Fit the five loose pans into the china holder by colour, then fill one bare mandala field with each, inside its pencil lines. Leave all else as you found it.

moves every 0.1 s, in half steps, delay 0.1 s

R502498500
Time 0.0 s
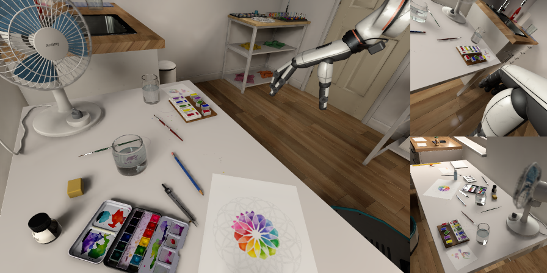C539 R581580404500600500414500551136t521485675i530648677m506649678r482650673l460647646e663441342

Ri499500500m500498500
Ri497500500m500473498r500485502l500497502
Ri494500500m501437479r501441491l502469509
R500500500i493500499m502422446r502416458l509424494
Rm503443439r503428424l511413455
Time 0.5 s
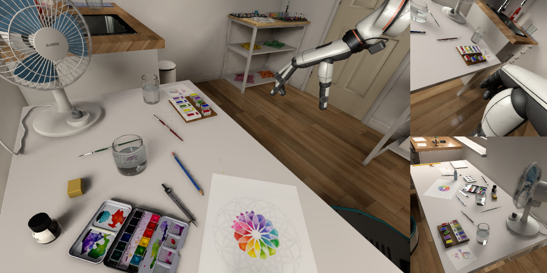C539 R581580404500600500414500551111t521484675i524647677m507586656r483590662l463611655e663441342

Rm502476456r501466433l506444432
Rr501494464l502483451
Rm500498491l501501480
Rm500500493r501500497l500502494
Rl501502495 B501499503
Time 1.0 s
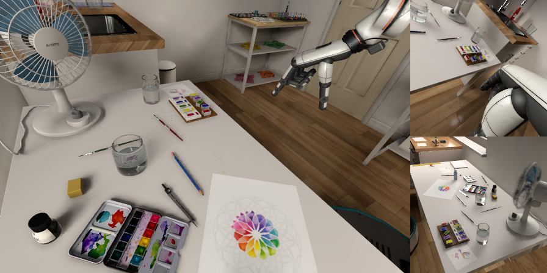C539 R580580404500600500414500551097t521484675i522643678m508561608r485557595l470554589e663441342

B505496509
Rl501500498 B510492518
B515487528
Rr500501500 B519483537
B524480545
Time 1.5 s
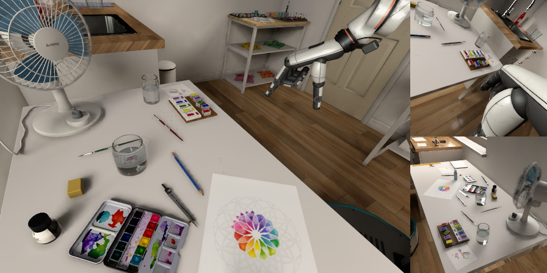C539 R571580402500600500410500544097t521484675i522643678m509562606r486557594l470555585e658441348

B528478553
B532475560
B535472567
B537470570
B540469575
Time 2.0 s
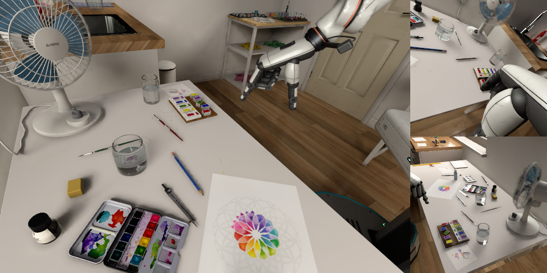C539 R547580394500600500402500521097t521484675i522643678m509562606r486557594l470555585e644441361

B542468578
B543468579
B543467579
B542467579
B541468578
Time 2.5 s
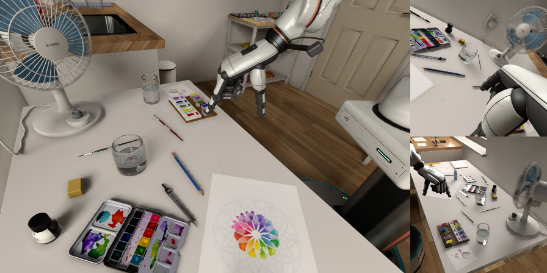C539 R519580375500600500400500491097t521484675i522643678m509562606r486557594l470555585e621441372

B541469576
B538470571
B535472566
B531475560
B529478554
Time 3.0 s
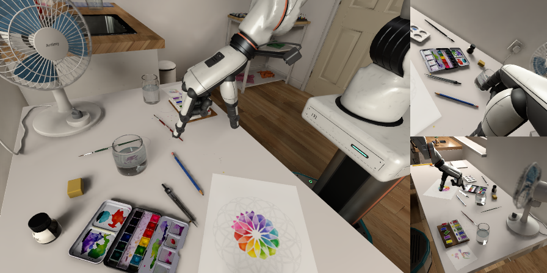C539 R500580352500600500406500465097t521484675i522643678m509562606r486557594l470555585e599441376

B524480546
B520483538
B515487529
B510492520
B505496511
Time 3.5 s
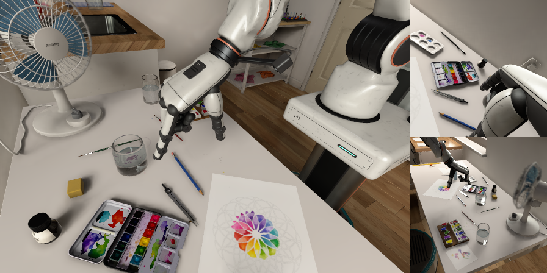C539 R493580338500600500412500453097t521484675i522643678m509562606r486557594l470555585e588441376

hold
hold
R501498501
hold
hold
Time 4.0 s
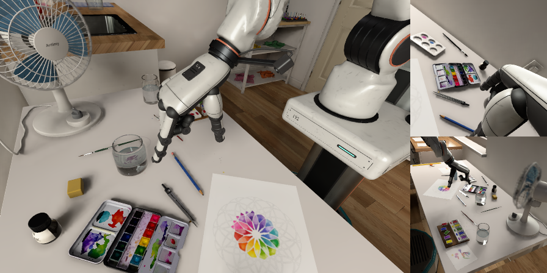C539 R493580338500600500412500453097t521484675i522643678m509562606r486557594l470555585e588441376

R503494511t500502501i499499500
R506486525t500508501i499494500
R510472547t500511501i500491500
R513462564t500514501i500493499
R516456581
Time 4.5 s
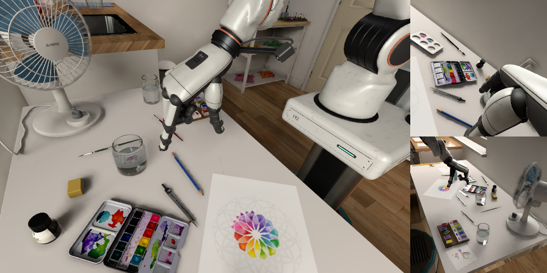C539 R494574347499600500412499453080t521495678i521632679m509562606r486557594l470555585e596440379

R520454590i500495499
R519452592t500503498i500491499
R519450595t500508499i500490499
R518452592t500511500i500489500
R518452592503502497500t500512500i500487500
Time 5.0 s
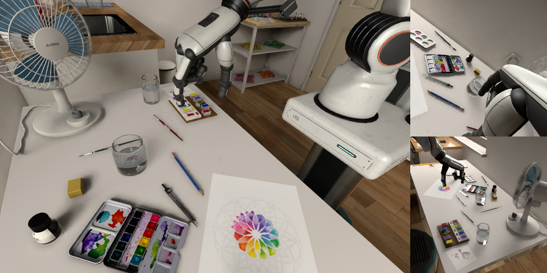C539 R500561371499600499412498453062t522508677i521620678m509562606r486557594l470555585e611440379

R517450593t500512500i500487500
R517450593t500511500i500488500
R517450593t500510500i500488500
R517450593t500510500i500489500
R518450592t500510500i500495500
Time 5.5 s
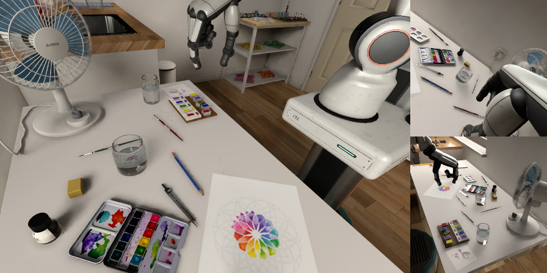C539 R505547396499600500411499454036t522524677i522600678m509562605r486557594l470555585e616441375

R518450592500500497500t500510500i500496500
R516454586t500501500i500499500
R513462575t500502499i500494499m500500499r500500499l500500499
R510472552t500501500i500498500m500500501r500500501l501500500
R506482531t499505500i499498500m500500501l501500500
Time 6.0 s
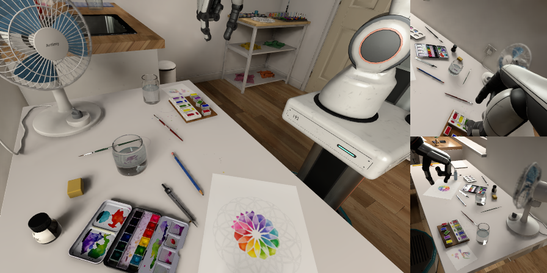C539 R509536417499600499411499454025t522532676i522595678m509562605r486557593l470555584e611440375

R501492513m500500501r500500501l500500501
Rt499500500i499500500
Rt500503499i500495499m500500499r500500499l500500499
Rt500502500i500499500m500501500l501500500
R500500500i500498500l501500499
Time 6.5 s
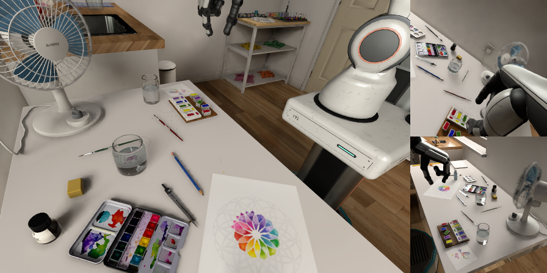C539 R509535418500600500411500454020t521536676i522594678m509561605r486557594l470555584e610440375

R500504500t501505499i501496499m500500497r500500497l500500498
R500512500t500501500i500501500m500500501r500500501l500500501e501514499
R500522500m500500501r500500501l500500501e503526497
R501532499t500498501e503536497
R500538500e501540499
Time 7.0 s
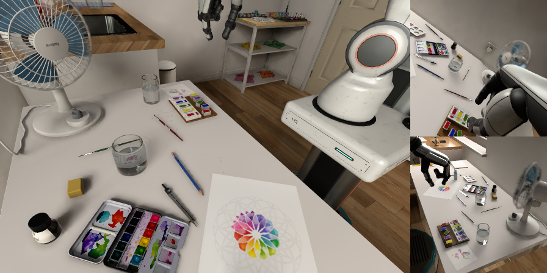C539 R509540419500600500411500454020t521538676i522595678m509562605r486557594l470555585e610445375

R500546500e500542500
R500554500e499542501
R500548500e500542500
R500544500e501542499
R500540500e501540499
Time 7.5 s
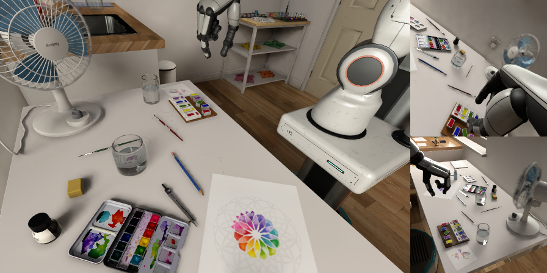C539 R509553419500600500411500454020t521537677i522595678m509562606r486557594l470555585e610457376

R501542499e501540499
R500538500e503540497
R500540500e501542499
R500542500e501542499
R500540500e501542499
